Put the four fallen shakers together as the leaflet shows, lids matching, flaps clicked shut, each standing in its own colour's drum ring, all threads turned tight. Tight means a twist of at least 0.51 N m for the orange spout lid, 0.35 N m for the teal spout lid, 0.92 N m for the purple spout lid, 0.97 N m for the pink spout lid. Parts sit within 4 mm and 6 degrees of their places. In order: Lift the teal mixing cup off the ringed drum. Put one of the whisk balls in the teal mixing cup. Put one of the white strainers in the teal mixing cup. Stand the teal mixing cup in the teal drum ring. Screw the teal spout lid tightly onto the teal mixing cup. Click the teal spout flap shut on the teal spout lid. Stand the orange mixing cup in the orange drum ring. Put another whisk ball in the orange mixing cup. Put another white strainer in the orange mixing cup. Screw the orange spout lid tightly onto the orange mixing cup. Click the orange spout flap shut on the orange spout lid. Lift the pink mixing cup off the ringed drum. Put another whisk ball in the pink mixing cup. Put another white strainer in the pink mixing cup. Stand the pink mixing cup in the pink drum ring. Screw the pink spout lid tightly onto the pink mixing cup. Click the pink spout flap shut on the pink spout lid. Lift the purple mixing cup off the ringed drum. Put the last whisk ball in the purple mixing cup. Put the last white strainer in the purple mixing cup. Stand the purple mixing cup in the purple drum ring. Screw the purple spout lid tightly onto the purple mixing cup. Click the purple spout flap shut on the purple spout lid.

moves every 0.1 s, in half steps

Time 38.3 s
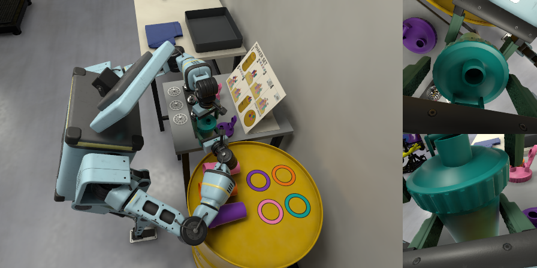C553 R509734432458521588590499543074e497731315 L510723431500600500420500439108e475686497

L492452507500500500477
L485432517e480444513
L474422530500500500462e470432525
L463426544e465448539
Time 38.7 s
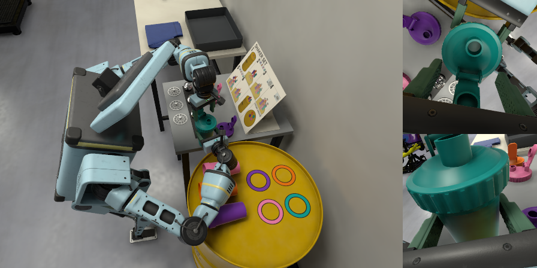C553 R509734432458521588590499543074e497731315 L507710435500600500421500439071e472675500

L458440553500500500481
L464462547
L472480535
L485492517
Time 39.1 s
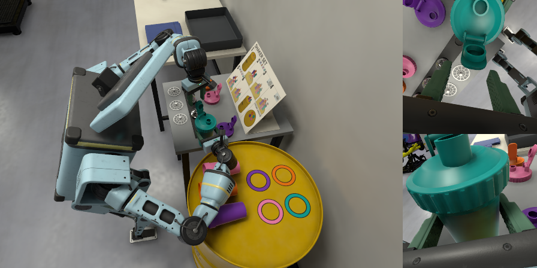C553 R509734432458521588590499543074e497731315 L499700445501600500421500439052e466671508

L495498506
hold
L500502500500500500462
hold
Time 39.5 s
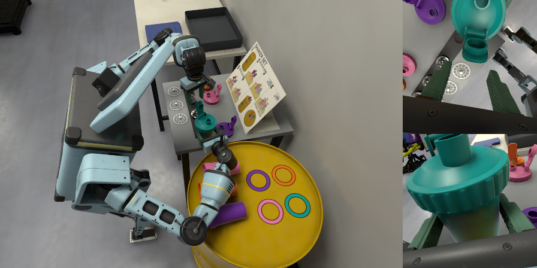C553 R509734432458521588590499543074e497731315 L498700445501600500421500439047e465671509

hold
hold
hold
hold
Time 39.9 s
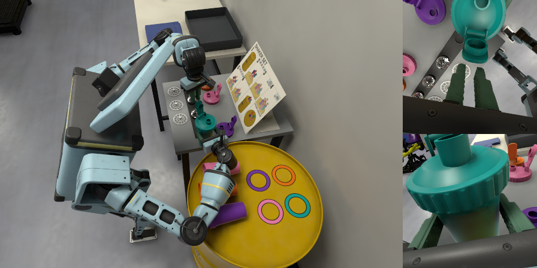C553 R509734432458521588590499543074e497731315 L498700445501600500421500439014e465672509

L504500497
L512502484
L524506469
L531512460
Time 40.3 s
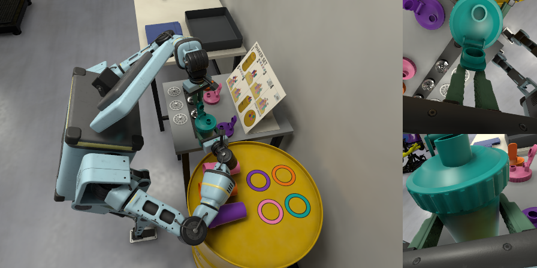C553 R509734432458521588590499543074e497731315 L502701441500600500421500439014e467672506

L535518455
L534522459
L531528464500500500500
L523530471
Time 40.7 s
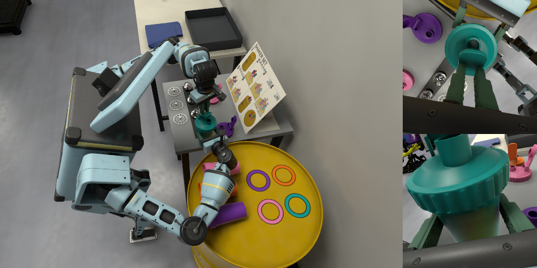C553 R509734432458521588590499543074e497731315 L509706432500600500421500439014e472673497

L517532479
L508528488
L503524495
L501520498
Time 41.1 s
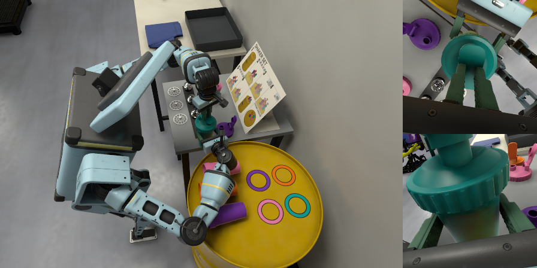C553 R509735432458521588590499543074e497732315 L511711430500600500421500439014e474676494

L501522498
L500520500
L500514500e499498502
hold
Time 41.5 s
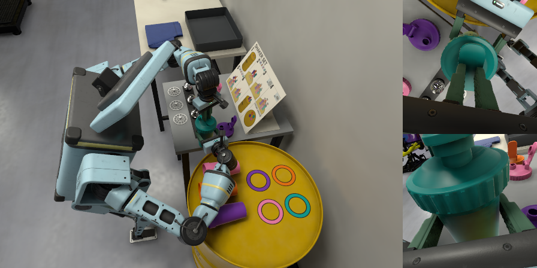C553 R509735432458522588590499543074e497732315 L511712430500600500421500439014e474677495

hold
L498480508500496500500
L493448523500488500540
L481448566500464500540
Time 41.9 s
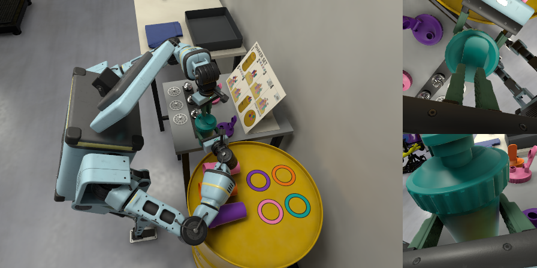C553 R509733432458521588590499543074e497731315 L510706434500600500425500434023e473674495

R505502498499504502500 L469472608500440500540e446472592
R531486491503522504500 L464500627500426500540e427476611
R562468477507542504500 L462522626499420502528e426500609
R595456460513560504500 L465548617499420502500e431524600
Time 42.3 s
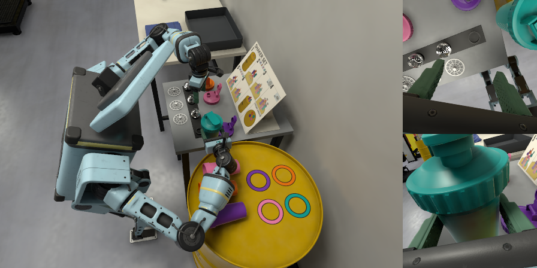C553 R516730430473518594596500528074e495730310 L503706457500600500465500406072e459670517

R618452451521572503500 L471570604499420502500e435536586
R628460445524578501500 L478594585500420500500e446544569
R628472443523578498500 L483612565500422500500e459548551
R621484444521572497500 L488612543499428502500
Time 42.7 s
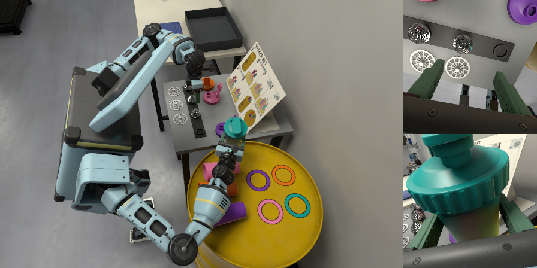C553 R546721417534500594594501466074e490724298 L497729477500600500530500405072e447679533

R610498445517566497500e512438488 L493608528499434502500
R611512441511570496500e520446505 L497602514500448500500
R620528432503578499500 L498594508500466500500
R623540427496580507500 L500568504500482500500
